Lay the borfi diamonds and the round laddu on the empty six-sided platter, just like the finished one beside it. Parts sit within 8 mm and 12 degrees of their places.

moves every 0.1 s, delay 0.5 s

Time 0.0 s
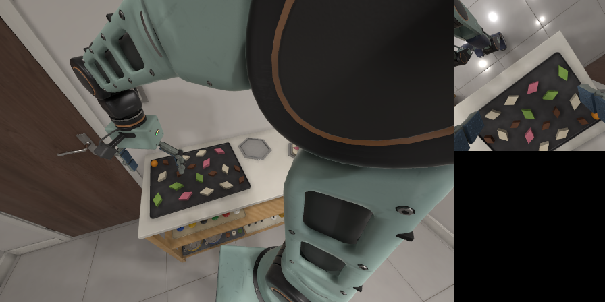C547 R447594321500600499400500506138e517502273

hold
B501499505
B503495518
B505490535
B508486550
B510484560
B511483566
B511483567
B510484561
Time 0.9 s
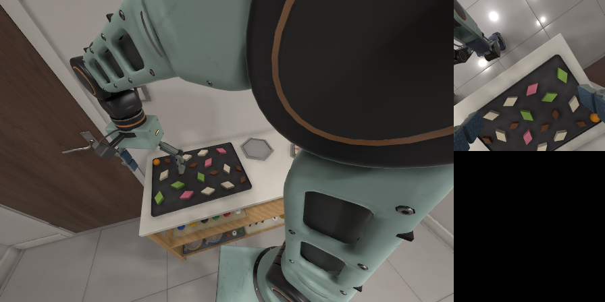C547 R447594321500600499400500506138e517502273

B508487551
B505490538
B503494521
hold
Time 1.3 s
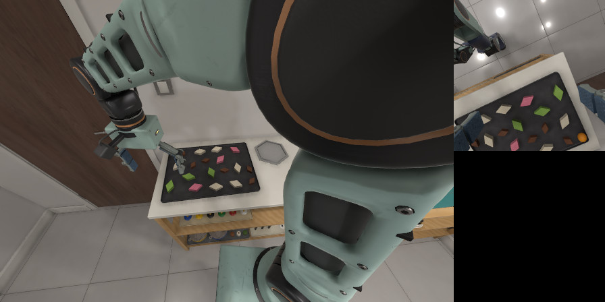C547 R447594321500600499400500506138e517502273

hold
hold
hold
hold
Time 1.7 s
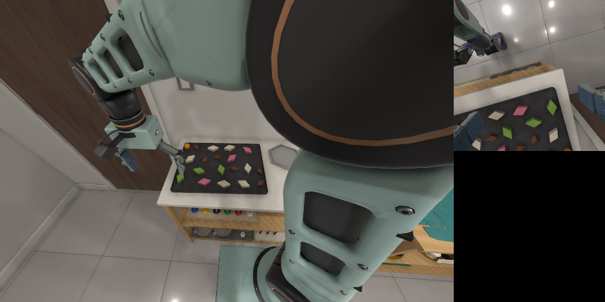C547 R447594321500600500400500506138e517502273

hold
R502504504500503500460
R505510508500507500460
R510519515500510500460
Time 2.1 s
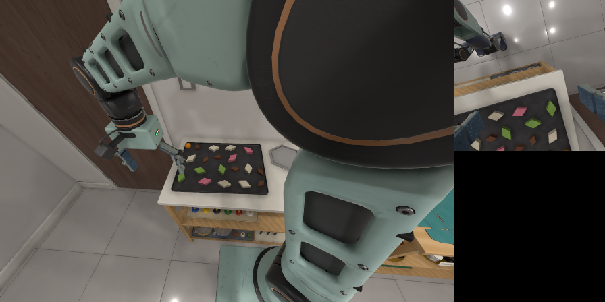C547 R447594321500600499400500506138e517502273

R514526521500512500460
R517532528500513500460
R519536531500513500460
R520538533501513500460
R521540532501513500470
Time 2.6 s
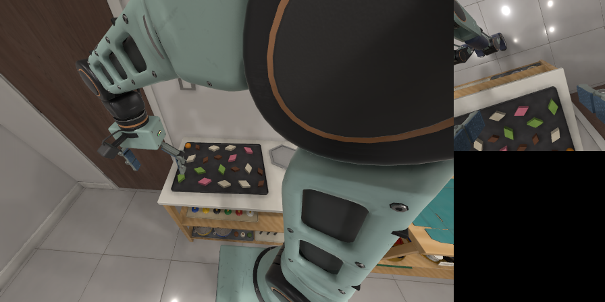C547 R448596323500600499401500511132e517502274

R520541531501513500500
R519542530501513500500
R517544527501513500500
R515547524501513500500
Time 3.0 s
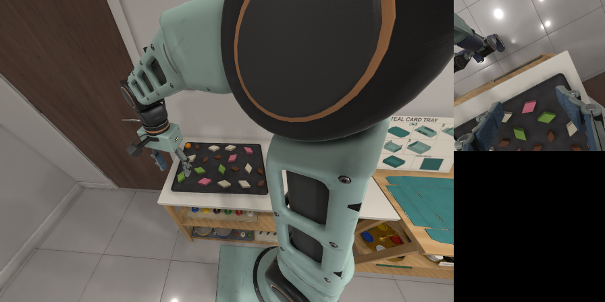C547 R454607332500600499404500527085e514504280

R512548519501513500500
R510547515501513500500
R506541509501513500500
R504535506501512501500
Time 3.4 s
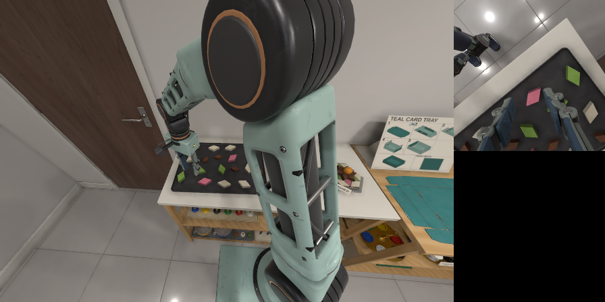C547 R464627348500600499412500548047e509509290

R501525502501510501500
R501515501500508500500
R500507500500505500500
hold
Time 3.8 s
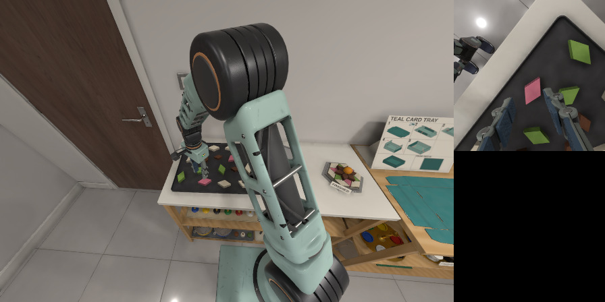C547 R469648356500600499423501564047e503518302

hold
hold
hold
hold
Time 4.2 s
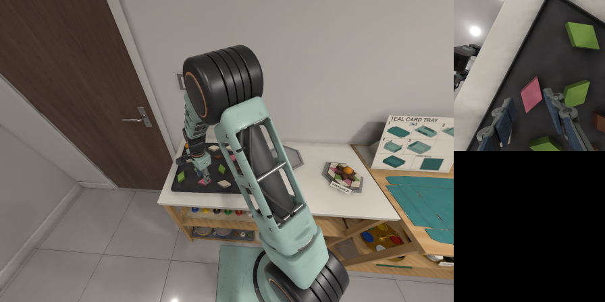C547 R470660358500600500434500576047e499524308

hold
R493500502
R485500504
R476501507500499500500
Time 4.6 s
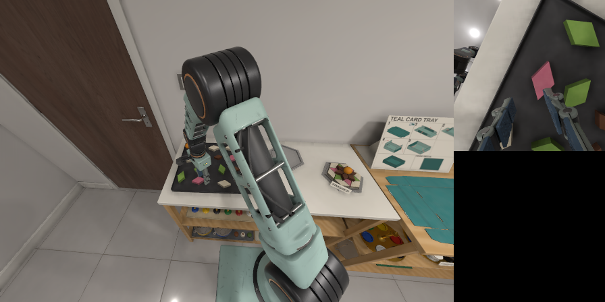C547 R470660358500600500436500577047e498524308

R471501509
R475501508500499500500
R483501505
R492501502
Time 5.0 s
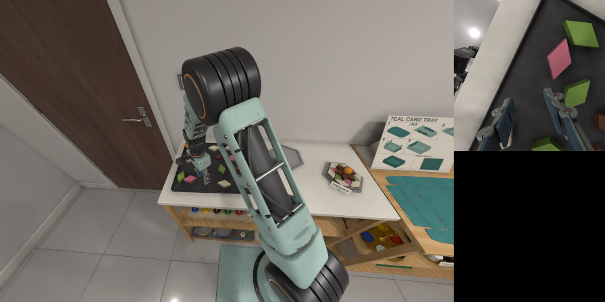C547 R470660358500600500436500577047e498524308

R497500501
hold
hold
R495500501
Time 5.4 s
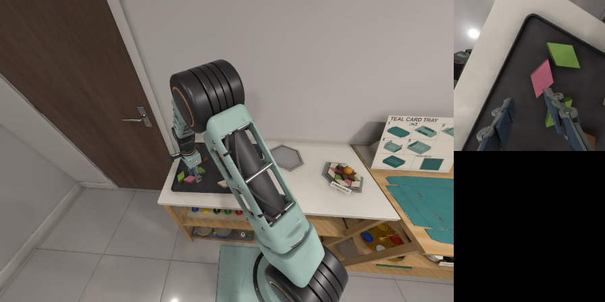C547 R459660361500600500435500576047e492529309

R489500502
R486500502
R488500502
R493499502
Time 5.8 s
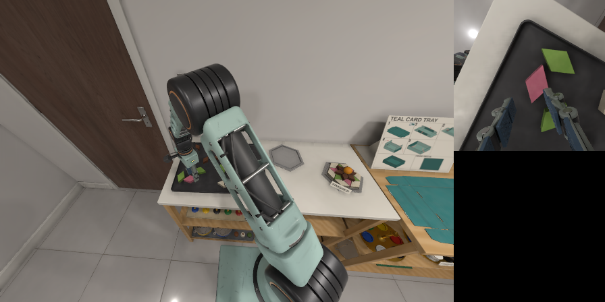C547 R456661362500600500435500576047e491530309

hold
hold
R500501499
hold
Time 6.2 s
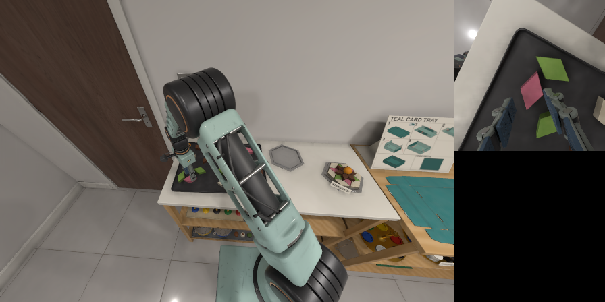C547 R453661363500600500435500576047e490532310

hold
R500505500
R500510500
R500513500
R500512500
R501510500
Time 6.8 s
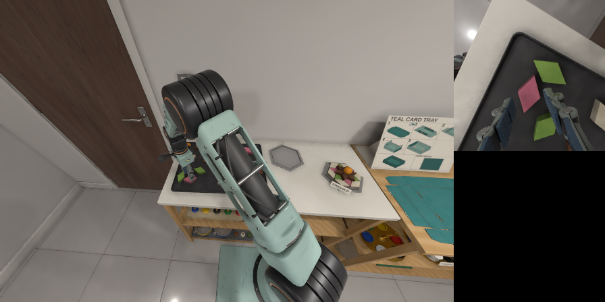C547 R451661363500600500435500576047e489532310

R500507500501501500493
R500504500
R500502500500500500500
hold
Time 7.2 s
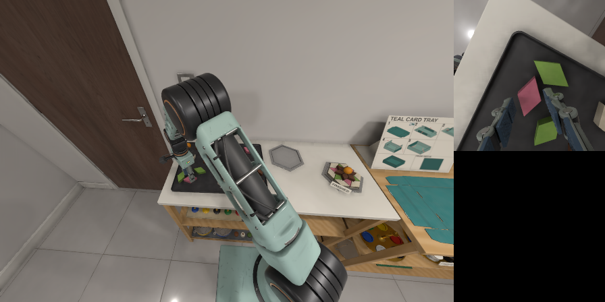C547 R451663363500600500435500576047e488534311

hold
hold
R500500500500500500492
R500500500
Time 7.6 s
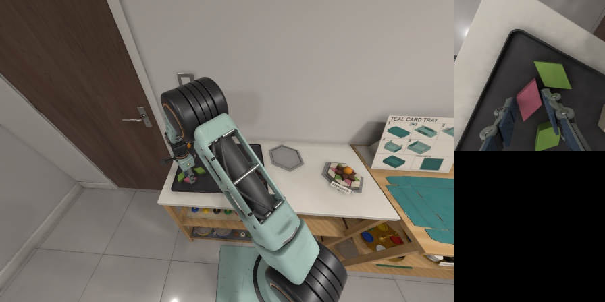C547 R451667363500600500435500576040e487536311

hold
hold
hold
hold
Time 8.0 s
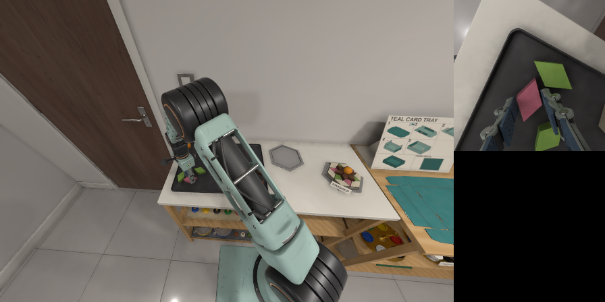C547 R451668363500600500435500576040e487536312

R500493500
R501485500
R509476503
R519472506500501500500
R534476511500502500500
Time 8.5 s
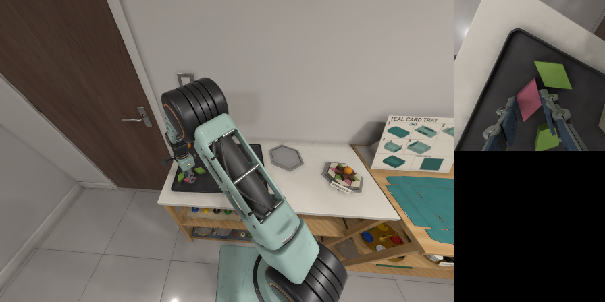C547 R451668363500600500435500576034e487536312

R547484515500502500500
R553492518500502500500
R554497518499502499500
R555500517499502499500
